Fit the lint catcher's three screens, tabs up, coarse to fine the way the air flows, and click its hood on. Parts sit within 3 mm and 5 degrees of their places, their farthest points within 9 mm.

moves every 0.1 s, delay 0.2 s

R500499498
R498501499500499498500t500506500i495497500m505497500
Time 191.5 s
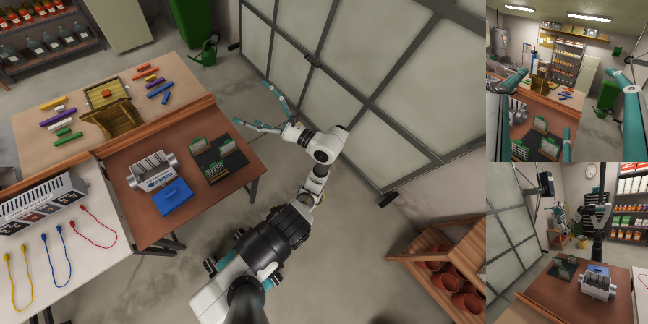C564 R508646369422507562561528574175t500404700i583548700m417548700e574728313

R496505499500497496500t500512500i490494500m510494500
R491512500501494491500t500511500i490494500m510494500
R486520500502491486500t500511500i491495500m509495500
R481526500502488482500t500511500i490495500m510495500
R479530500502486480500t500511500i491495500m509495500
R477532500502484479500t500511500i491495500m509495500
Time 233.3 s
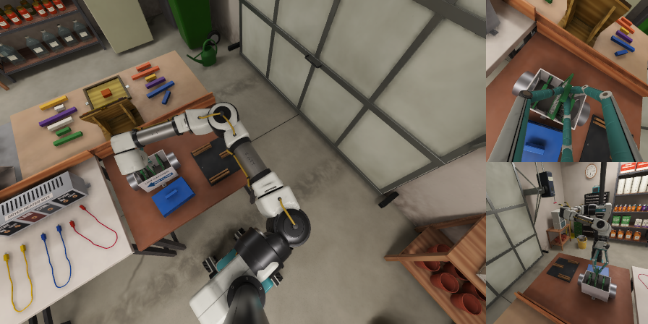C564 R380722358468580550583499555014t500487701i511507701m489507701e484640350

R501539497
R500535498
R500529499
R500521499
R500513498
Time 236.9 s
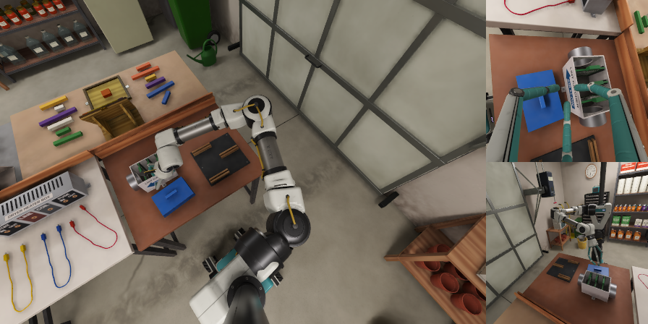C564 R398731334451587504499494600037t500475700i522512699m479513699e514644361

R509518488499473497500e508522503
R508521490499473497500e504523502
R505523492499473496500
R504524494499474496500
R502527495499476496500
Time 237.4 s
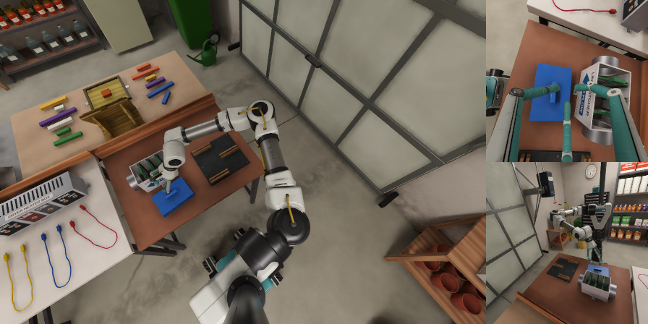C564 R403738328458590486463497593037t500475700i522512699m479513699e516652362

R502528496499479497500
R501526497500485498500
R500520497500491499500
R500512498
hold
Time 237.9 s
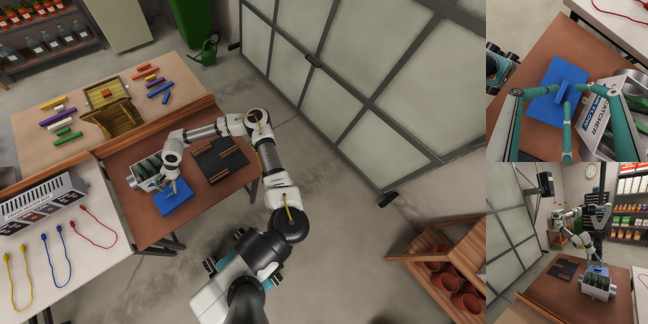C564 R405750326468591474438500578037t500475700i522512699m479513699e513661361

hold
hold
hold
R500503498
R500508499
R500514499
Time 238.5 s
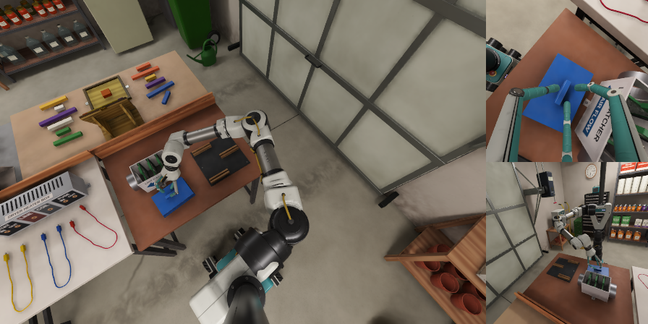C564 R405751326468591474437500577037t500475700i522512699m479513699e512662361

R500518499
R500518499
R500517498
R500512498
R500508498
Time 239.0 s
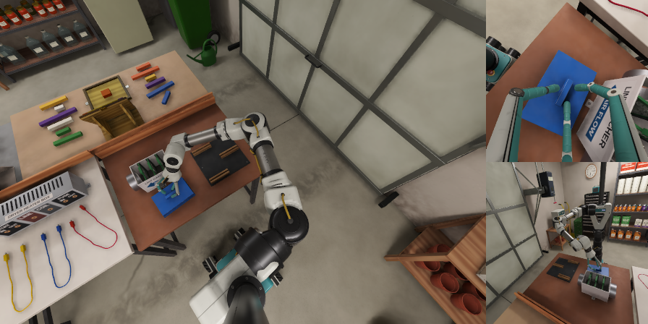C564 R405757326468591474437500577037t500475700i522512699m479513699e512666361

hold
hold
hold
hold
Rm500499501
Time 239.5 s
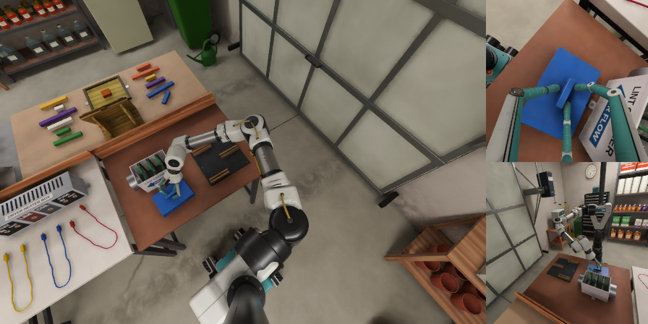C564 R405760326468591474437500577036t500475700i522512699m480512700e511667361

hold
R500500498
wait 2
Rm499500500
hold
Rm498501500
Rt500504501i496498501m504497500
Rm504498501
Rt500505501i496498501
Rt500506500i494497500
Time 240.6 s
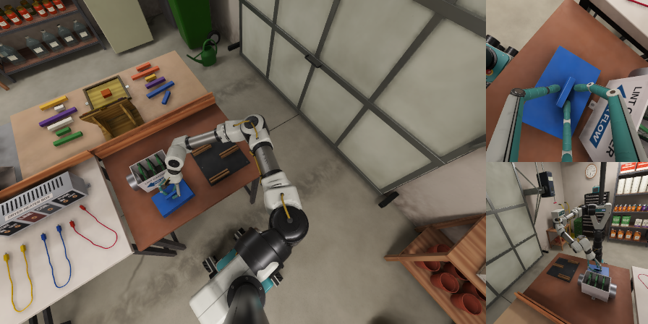C564 R405761326468591474437500577029t500479701i519511700m483510700e511668360

Rt500507500i494497500
Rt500508499i494496500
Rt500509498i494495499
Rt500511497i493493498m501499501
Rt500511497i492491497m502498501
Rt500511496i493490496
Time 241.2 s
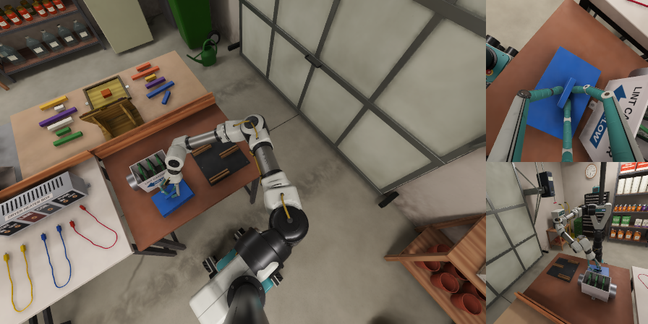C564 R405760326468591474437500577021t500486701i513509701m484511700e511668361

Rt500511496i494488496
Ri494487496
hold
hold
R500493499
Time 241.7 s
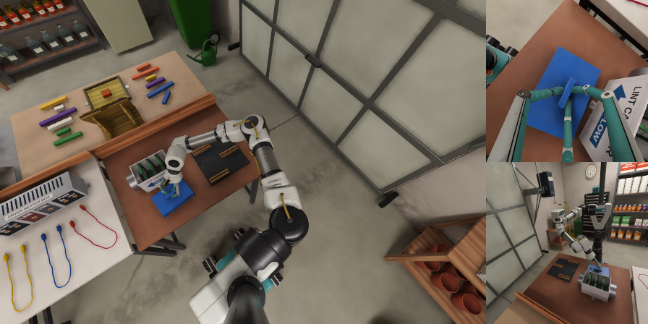C564 R405760326468591474437500577019t500486701i513509701m485511701e511667361

R500485499
R499469499e506482503
R500454498t500508498
R500440499501502500500t500509497
R500432499500503500500t500510497
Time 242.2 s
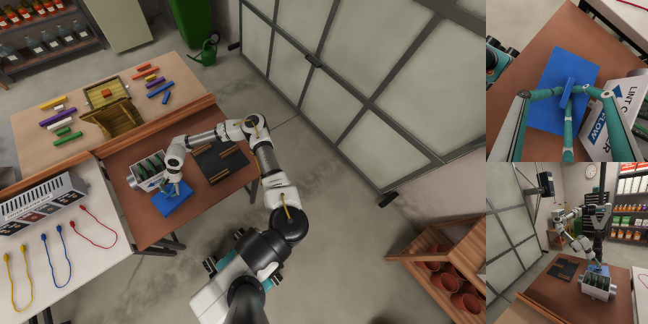C564 R405755326468591474437500577020t500486701i514508701m485512702e512663361

R498427501500504500500t500511496
R495428504500504500500i492489496m501496499
R486438516500504500500e496472498
R475452528500504500500
R465470541500505500500
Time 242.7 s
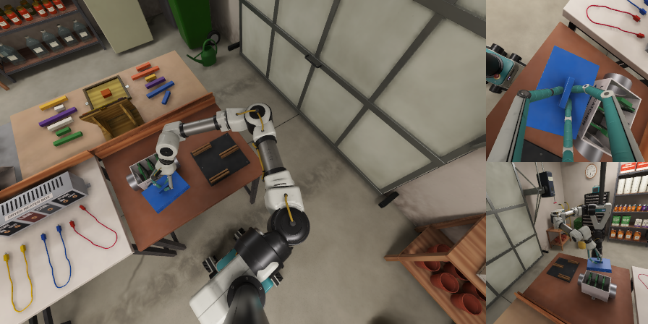C564 R404729327467591476440500580020t500486701i514507701m486511702e514650362

R459485548500505500500
R457494552500505500500
R457498551
R463502545501503501500
R469506537
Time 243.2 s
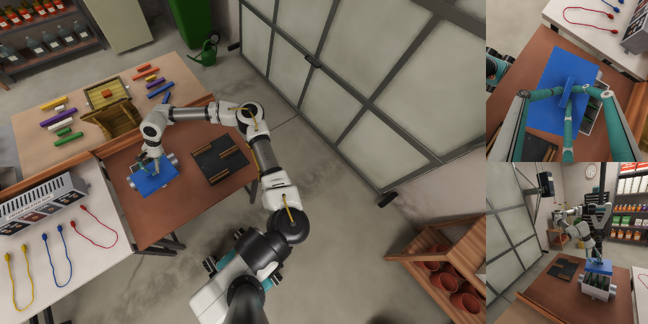C564 R387721347466591477445501584020t500486700i514507701m486511701e501651358

R479507525501502501500
R487508515
R494505507
hold
hold
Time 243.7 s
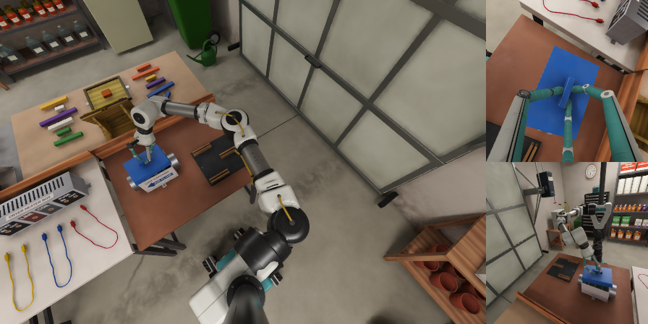C564 R379724358465591478447500585020t500486700i514507701m486511701e492655355

hold
hold
R500501498501503499500
R500502498501505499500
R500505497501507498500
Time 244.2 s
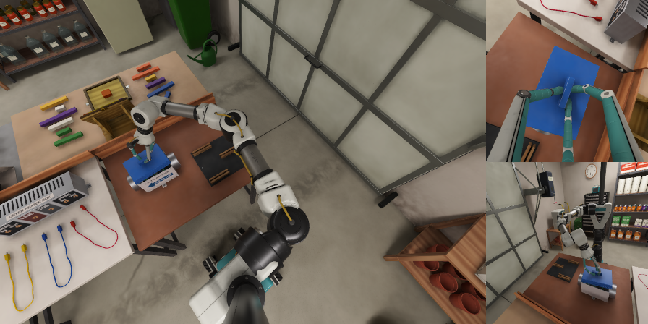C564 R379725358465591479448500586020t500486700i514507701m486511701e492655355

R501507497501507498500
R501507497501506499500
R500507498501504499500
R500508498
R500510498
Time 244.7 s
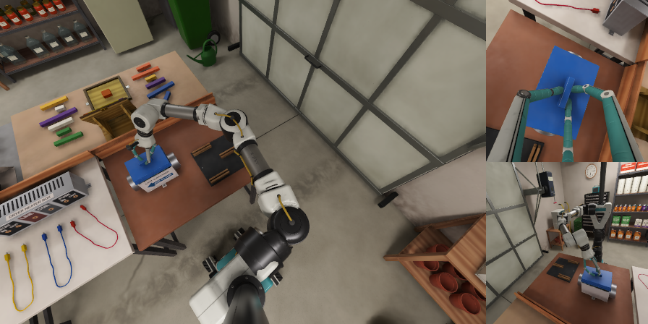C564 R379728358465592483455499589020t500486700i514507701m486511701e492655355

R500510498
R500508499
R500507499
R500506498
R501508498
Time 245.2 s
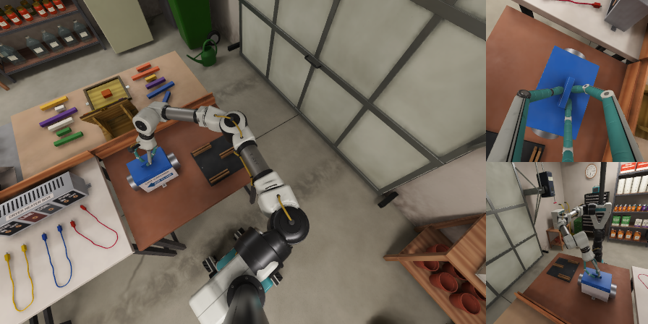C564 R379732358465592483456500590020t500486700i514507701m486511701e492657355

R501509498
R501511498
R501514498t500506499
R500517499t500507499
R500519498m499498501
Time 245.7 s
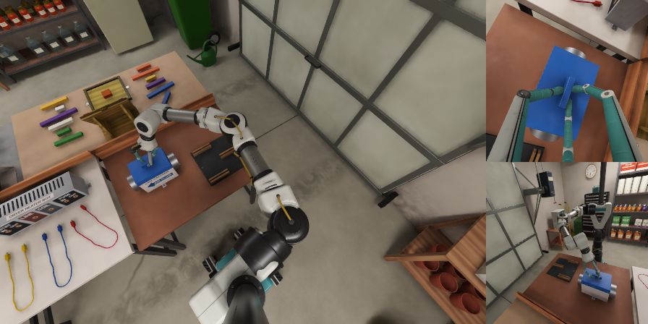C564 R378734359464592483456499590019t500486700i514507701m487511700e491658356

R500521498t500509498m499498501
R500522498
Rt500510497
R500521497
hold
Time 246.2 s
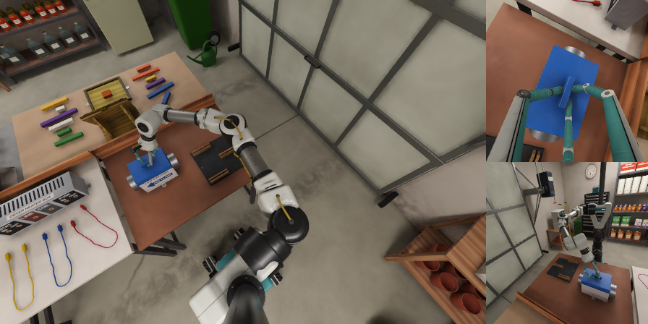C564 R377735360463592483456499590018t500486700i515507700m490511699e489659356

hold
R500515498
R500509498
R500504498
R500499498
R500496498t500507499i493491497
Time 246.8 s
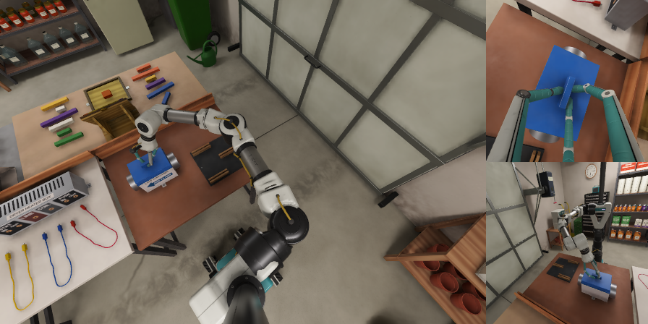C564 R377734360464592483456499590018t500486700i515507700m490511699e490659356

R501495498t500506500m498497501
R501495497m500497500
Rt500509498m502497499
Rt500512496i493491497
hold
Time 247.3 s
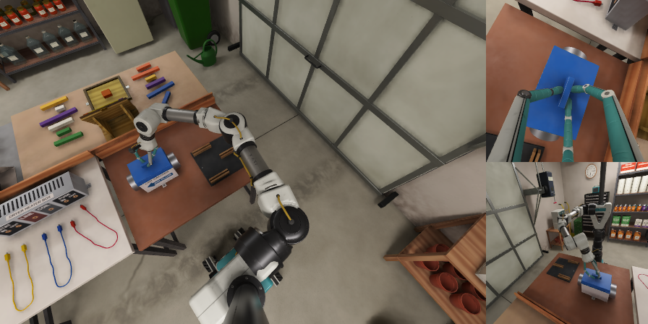C564 R379733358465592483456500590019t500485702i514507700m487511701e492658355

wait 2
Rt500503499i497495498m501498499
Rt500499500i500499500m500499500
Ri501500500m499500500
Rt500499500i502501500m498501500
Rt500498500i502501500m498501500
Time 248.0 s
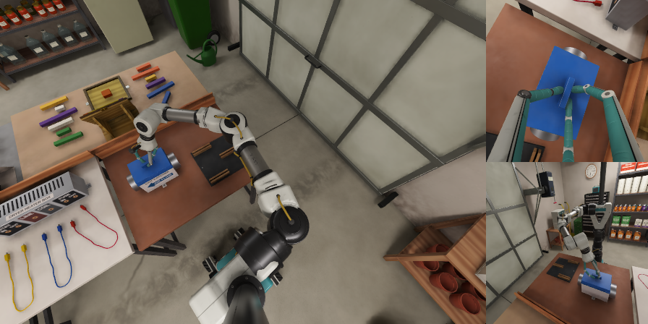C564 R379733358465592483456500590021t500484701i514509701m487512701e492658355

Rt500498500i503501500m497501500
R501493499t500493499i506503499m494501499
R501484499501500501500t500492499i507503499m492501499
R502468497503500505500t500494499i504502499m495500499
R506454495505500508500t500498499i500500499m498499499
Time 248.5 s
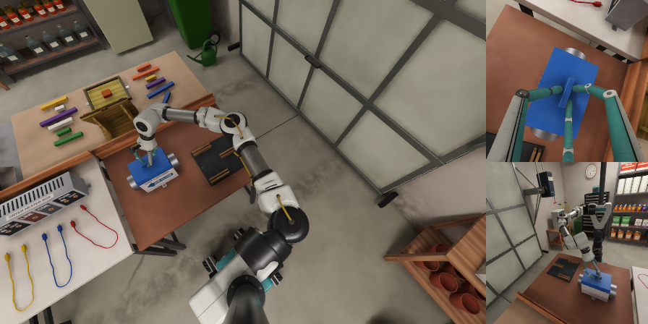C564 R379731358465592483456499590035t500477700i521512700m480514701e493657355

R516444489507500511500m501498499e541471514
R525442484508500513500e554468515
R531450479507500512500
R532460478506500510500
R526472481504500507500
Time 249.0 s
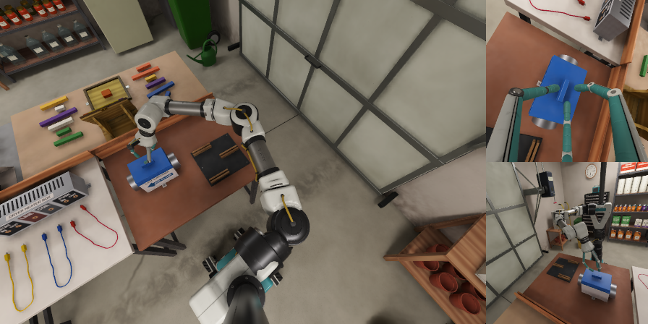C564 R384711355452587492457485589037t500475699i521512699m479513699e508645360

R519482486
R511490491
hold
hold
hold
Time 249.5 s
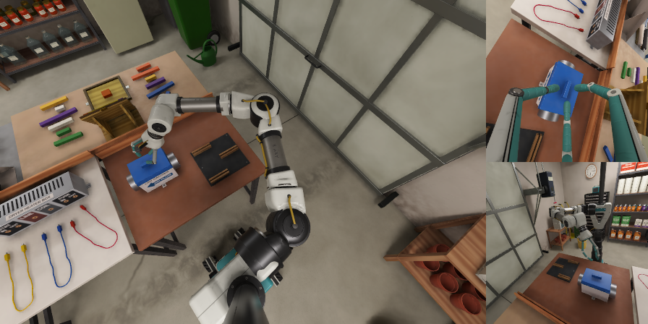C564 R391704351447584495458479588037t500475699i521512699m479513699e518641361

hold
hold
hold
hold
hold
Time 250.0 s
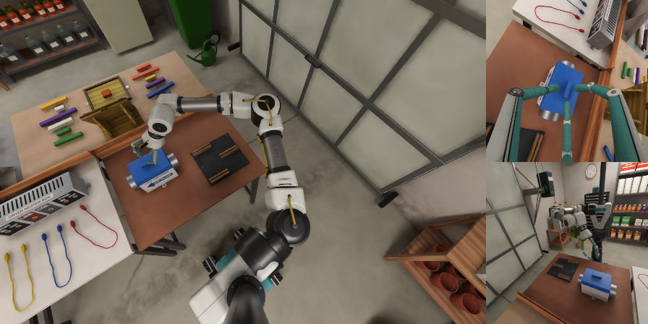C564 R391703351447584495458479588037t500475699i521512699m479513699e518641361

hold
hold
hold
hold
hold
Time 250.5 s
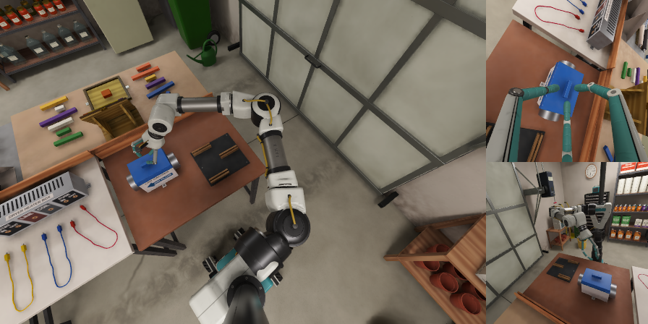C564 R391703351447584495458479589037t500475699i521512699m479513699e518641361

done
